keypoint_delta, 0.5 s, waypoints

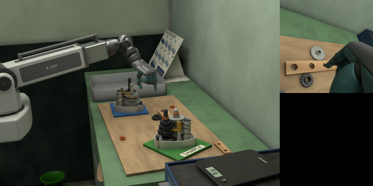R 15 533 1723, -2 100 3, 89 3 -46, 35, tips 15 10 122, 15 85 123, 6 36 87, -8 31 78, -18 32 70. Base. Camera 695, -1 31 95, 100 4 0

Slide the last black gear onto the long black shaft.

R515508479535499535502500486t500499500i500500500m500500500r500500500l500500500 B500500500
